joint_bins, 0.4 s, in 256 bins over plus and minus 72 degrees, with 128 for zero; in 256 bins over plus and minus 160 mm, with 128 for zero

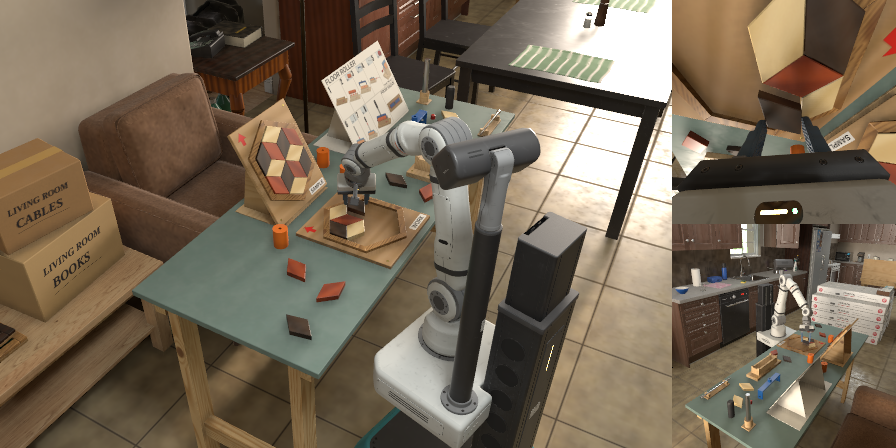R joints 10 8 120 -27 35 57, 526 -140 66, 29 -32 -90, 72 69 -1, 50. Torso joints 302. Base. Camera -551 1069 1179, 56 -58 -60, -72 -69 0

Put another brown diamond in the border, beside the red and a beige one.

128 129 129 127 127 129 93 128 128 128 128
